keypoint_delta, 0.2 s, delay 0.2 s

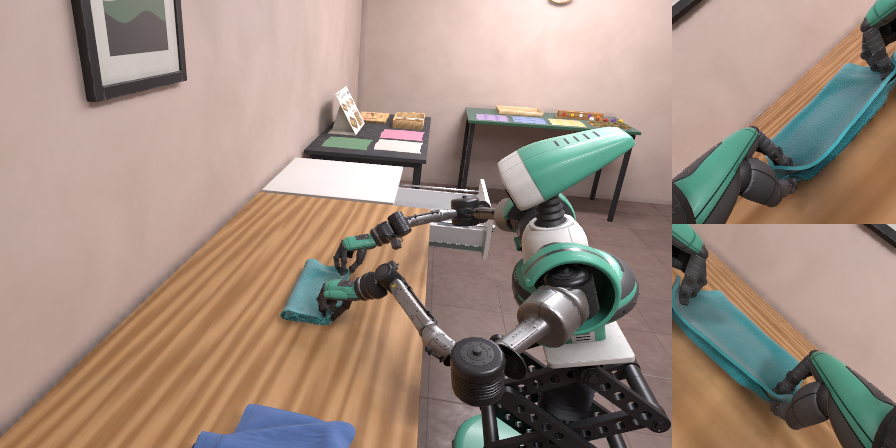R 47 718 1342, -34 94 -2, -94 -34 -6, 4, tips 17 32 125, 24 48 125, 7 53 126, -10 41 57, -22 41 51. L 5 719 1108, -31 94 13, 86 33 -39, 5, tips 16 -30 125, 25 -49 125, 9 -52 126, -10 -41 58, -21 -40 52. Base. Camera 1540, 1 39 92, 100 -3 0

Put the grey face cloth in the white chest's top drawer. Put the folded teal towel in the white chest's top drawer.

R499491500497499500505502501t501525491i497491496m498487493r500501499l500500500 L499490501496499502505503498t501475491i495511496m496512493r500499499l500499499 B500500500
